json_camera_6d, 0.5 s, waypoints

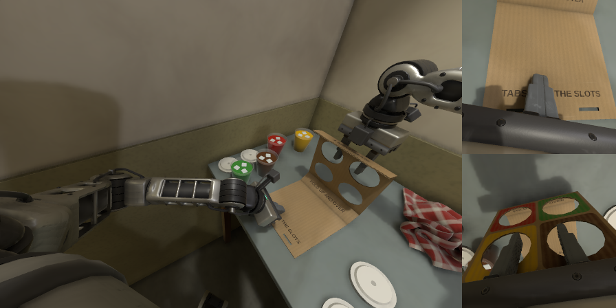R 317 21 428, -2 76 65, 43 59 -68, 50. L 152 172 494, 71 39 59, 26 64 -73, 0. Base. Camera 472, 0 -75 -66
{"right": {"position": [0.317, 0.021, 0.428], "rotation": [0.902, -0.265, 0.340, 0.430, 0.595, -0.679], "gripper": 0.050}, "left": {"position": [0.152, 0.172, 0.494], "rotation": [0.658, -0.668, -0.348, 0.262, 0.636, -0.725], "gripper": 0.000}, "base": [0.000, 0.000, 0.000]}

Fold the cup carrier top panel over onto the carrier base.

{"right": {"position": [0.255, 0.058, 0.423], "rotation": [0.864, -0.051, 0.500, 0.430, 0.590, -0.683], "gripper": 0.050}, "left": {"position": [0.149, 0.182, 0.502], "rotation": [0.679, -0.660, -0.323, 0.266, 0.631, -0.729], "gripper": 0.000}, "base": [0.000, 0.000, 0.000]}
